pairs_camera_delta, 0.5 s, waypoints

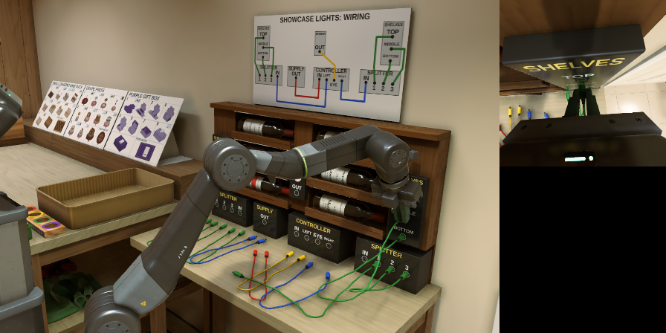R 398 131 1141, 34 74 58, 72 19 -67, 11. Base. Camera 1414, 1 -97 -26

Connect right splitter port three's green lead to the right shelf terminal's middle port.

position x=+1 y=+0 z=+2 rotation rx=+0.6 ry=+0.3 rz=-0.7 grip=+15 | base forward=+0 left=+0 turn_left=+0.0
